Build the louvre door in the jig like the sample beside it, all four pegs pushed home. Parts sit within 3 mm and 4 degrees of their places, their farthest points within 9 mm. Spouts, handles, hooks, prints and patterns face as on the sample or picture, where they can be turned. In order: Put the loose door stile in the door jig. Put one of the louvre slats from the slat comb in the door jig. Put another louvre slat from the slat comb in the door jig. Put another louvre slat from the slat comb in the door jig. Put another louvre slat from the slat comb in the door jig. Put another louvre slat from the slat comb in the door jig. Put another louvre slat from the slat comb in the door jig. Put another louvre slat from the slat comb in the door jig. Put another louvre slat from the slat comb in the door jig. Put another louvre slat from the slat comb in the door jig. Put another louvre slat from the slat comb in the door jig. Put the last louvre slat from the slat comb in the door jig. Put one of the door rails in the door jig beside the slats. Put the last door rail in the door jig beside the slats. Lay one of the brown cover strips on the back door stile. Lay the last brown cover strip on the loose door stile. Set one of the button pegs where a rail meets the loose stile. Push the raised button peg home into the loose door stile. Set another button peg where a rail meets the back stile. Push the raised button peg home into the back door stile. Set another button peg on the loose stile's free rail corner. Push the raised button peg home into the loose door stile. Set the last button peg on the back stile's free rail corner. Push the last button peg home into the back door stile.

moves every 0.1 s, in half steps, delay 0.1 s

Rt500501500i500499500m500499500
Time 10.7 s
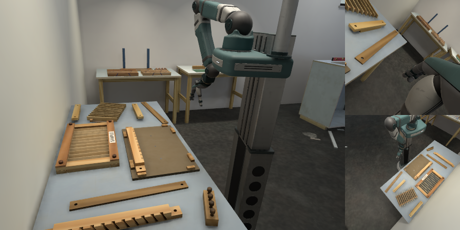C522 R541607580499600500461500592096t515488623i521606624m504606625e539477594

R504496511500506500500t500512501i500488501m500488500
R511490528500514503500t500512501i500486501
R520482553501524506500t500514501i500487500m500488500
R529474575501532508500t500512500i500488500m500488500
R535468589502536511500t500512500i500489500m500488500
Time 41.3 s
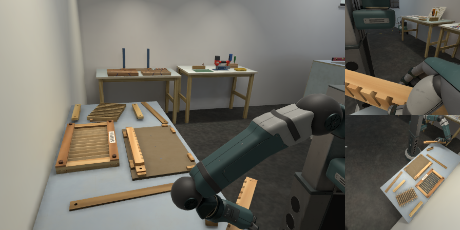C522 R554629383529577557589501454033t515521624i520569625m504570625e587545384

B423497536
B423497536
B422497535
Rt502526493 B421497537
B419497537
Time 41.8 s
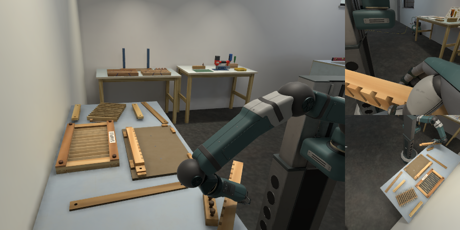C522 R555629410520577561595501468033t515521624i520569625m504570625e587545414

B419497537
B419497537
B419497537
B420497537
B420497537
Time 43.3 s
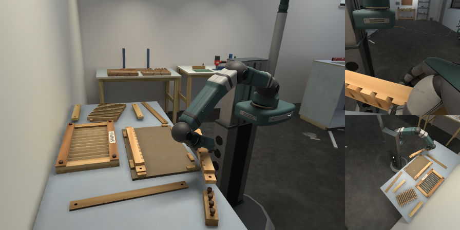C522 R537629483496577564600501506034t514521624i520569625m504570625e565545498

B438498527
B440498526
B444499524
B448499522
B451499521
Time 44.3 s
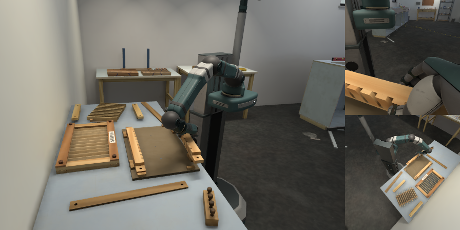C522 R521629511485577562597501522034t514521624i520569625m504570625e546545531

B472500512
B476500511
B479500509
R500500500t504526493 B483500508
B488500507
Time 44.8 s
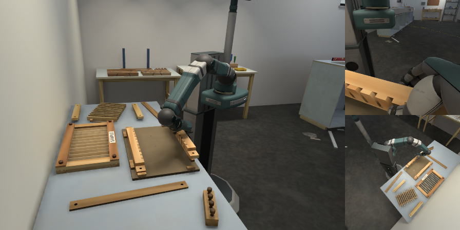C522 R515629519483577562597501526034t514521624i520569625m504570625e540545539

B492500505
hold
hold
hold
B500500500
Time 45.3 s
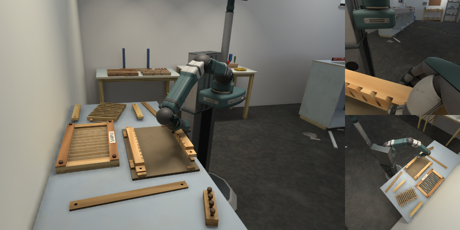C522 R514629519482577562596501527034t515521624i520569625m504570625e539545540

B497500500
B491500500
B489500500
hold
hold
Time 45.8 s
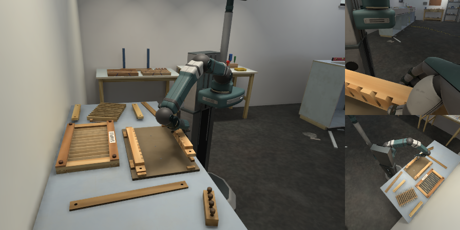C522 R512629522482577562596501527034t515521624i520569625m504570625e537545543

hold
hold
hold
R500510500
R498522499500498497500
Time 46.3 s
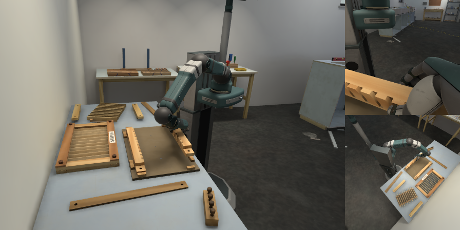C522 R512629522482577562596501527034t515521624i520569625m504570625e537545542

R498536499
R497540500501498496500
R498534499
R498522499
R500510500
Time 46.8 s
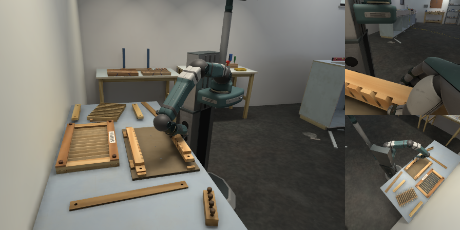C522 R511638521484577562596498528034t515521624i520569625m504570625e535553541

hold
hold
hold
R498506499
R498512499
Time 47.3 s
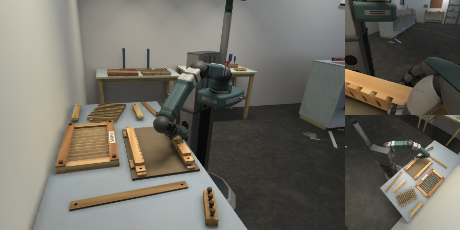C522 R511639521484577562596498528034t515521624i520569625m504570625e535553541

R500516500
R500516500
R500516500
R503514500
R504508501
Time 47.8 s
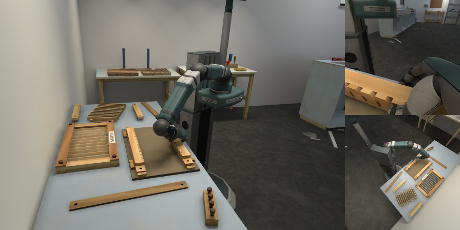C522 R511643521484577562596498528034t515521624i520569625m504570625e535557540

R509502502
hold
hold
R502500501500500500500
hold
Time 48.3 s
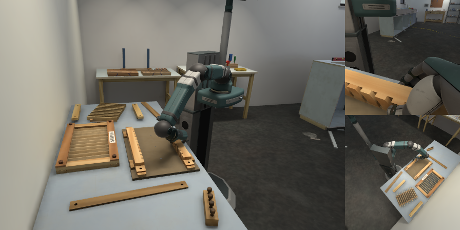C522 R512644521483577562596498528034t515521624i520569625m504569625e535556540

Rt501521495i500486496m500493498
Rt500507499i500496499m500498499
Rt500499500i500501500m500501500
Rt500497500i500504500m500504500
Rt500496500i500505500m500505500
R499500502t500495500i500508500m500508500
Rt500497500
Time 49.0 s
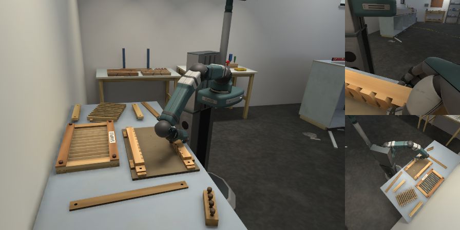C522 R512644522483577562596498528047t515514624i521576625m504576625e535556540

Rt500499500
R500498500t500501500
R500482500
R500464500i501500500
R507442498499502504500
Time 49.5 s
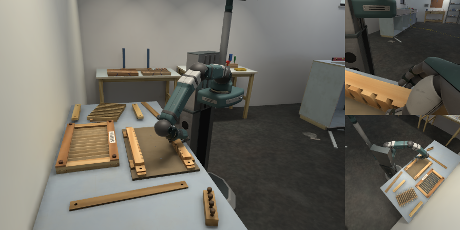C522 R512639522483577562596499528049t515515624i521578625m504579625e536553540

R513432492500502510500
R532446481500504520500
R549472472500508530500
R561492466499510537500
R562500464497512538500
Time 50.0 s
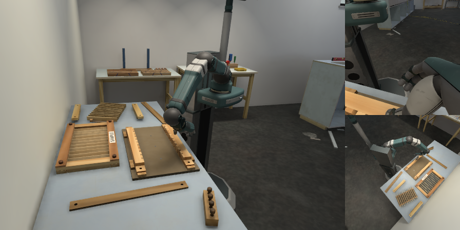C522 R521630516471573562596518523049t515515624i521578625m504579625e544540540

R559500465495514536500
R558500466492516534500
R558500466490516533500
R559500465489518532500
R558500464487520530500
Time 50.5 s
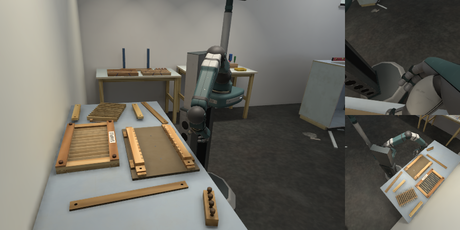C522 R539630506457565563586550506049t515515624i521578625m504579625e557533538

R557500465485522529500
R557498465484524528500
R558498464483524525500
R558500464483526522500
R557500465483528522500
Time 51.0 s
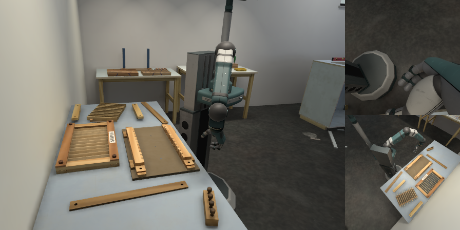C522 R554630496456564563571568481049t515515624i521578625m504579625e568528538

R555498464480528520500
R555498464480528517500
R555498464481530515500
R555498464480530513500
R555498464479530511500
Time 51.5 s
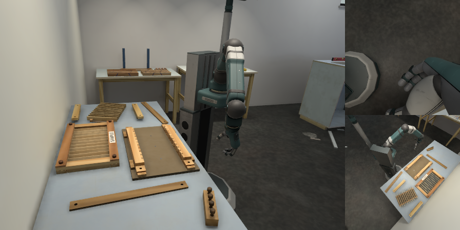C522 R570629487463569563552571453049t515515624i521578625m504579625e576524539

R555498467478532509500
R554498468478534509500
R554496466478532506500
R554496466478532503500
R554498466479532501500
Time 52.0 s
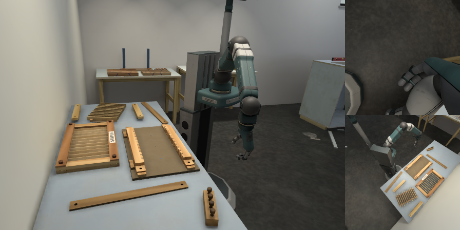C522 R583629479475577558533563430049t515515624i521578625m504579625e582521541

R555498467480534500500
R554498468480534497500
R554498468478532496500
R554498468479532494500
R554498468480532493500
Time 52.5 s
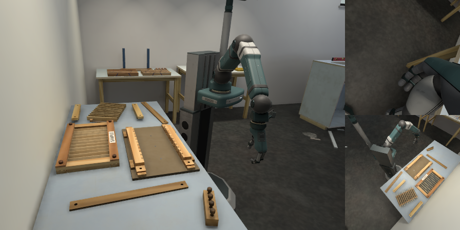C522 R598629470494587548511549413049t515515624i521578625m504579625e588519542

R553498470480534490500
R553498470481532488500
R553498470481532488500
R554500468481532485500
R553500470482532484500
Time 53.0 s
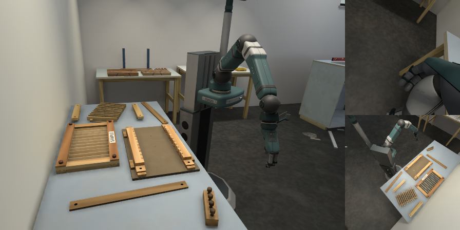C522 R613629460517594530486533406049t515515624i521578625m504579625e593519543

R552500471483530482500
R552500471482530481500
R552500471483530480500
R552500471484528478500
R550500470484528478500
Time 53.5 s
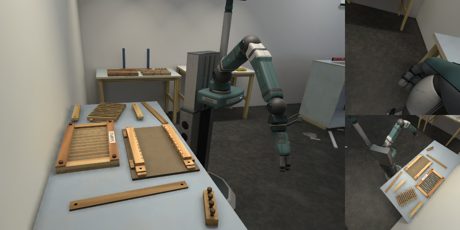C522 R626629453537592512468524408049t515515624i521578625m504579625e597520543

R552502471485528476500
R551502473487526475500
R552502471488526473500
R550502470486526472500
R549502472489524472500
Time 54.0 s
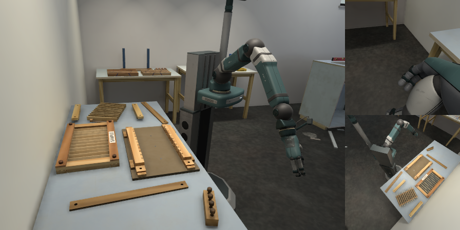C522 R641629444559580488452523416049t515515624i521578625m504579625e602525541

R543502477491520476500
R530502483492514481500
R517502490494508488500
hold
hold
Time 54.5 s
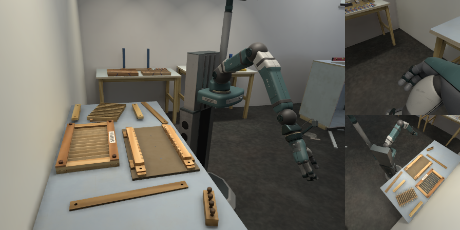C522 R647629440567572479447526419049t515515624i521578625m504579625e605528540

hold
B501500498
B503500493
B506500486
B509500478
B513500471
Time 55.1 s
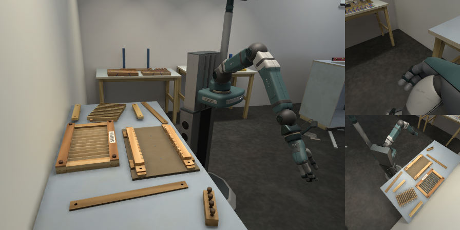C522 R644629438566572478445526420049t515515624i521578625m504579625e604528537

R500500500 B516499464
R498500499 B519499458
B522499452
B525499446
B527498439
